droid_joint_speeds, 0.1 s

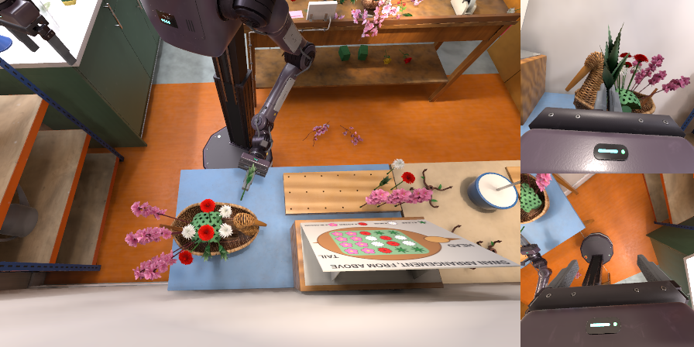R joints -17 146 48 112 -79 54 151, 401 -192 536, 0 -1 -100, 0 -100 1, 110. L joints -34 21 -12 95 35 31 38, 426 324 154, 98 11 14, 8 -98 18, 3. Torso joints 920. Base. Camera 659 493 960, -34 -16 -92, -39 92 -2

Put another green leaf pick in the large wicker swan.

[0.00, 0.00, 0.00, 0.01, 0.00, 0.00, 0.01, 0.00, 0.35, -0.25, -0.27, -0.13, -0.01, -0.03, -0.32, 1.00, 0.000, 0.000, 0.000, 0.00]
